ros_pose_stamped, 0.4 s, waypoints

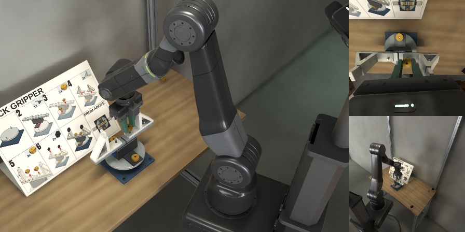R 454 -51 164, 0 0 -100, -20 -98 0, 23. Base. Camera -84 702 1131, 31 -63 -71, -90 -44 0
pose: {position: {x: 0.4538, y: -0.0511, z: 0.1637}, orientation: {x: -0.995, y: 0.102, z: 0.000, w: 0.002}}
gripper: {position: 0.0234}
base: {forward: 0.0000, left: 0.0000, turn_left: 0.000}

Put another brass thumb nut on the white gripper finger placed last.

pose: {position: {x: 0.4535, y: -0.0522, z: 0.1621}, orientation: {x: -0.995, y: 0.102, z: 0.000, w: 0.002}}
gripper: {position: 0.0000}
base: {forward: -0.0002, left: 0.0000, turn_left: 0.000}
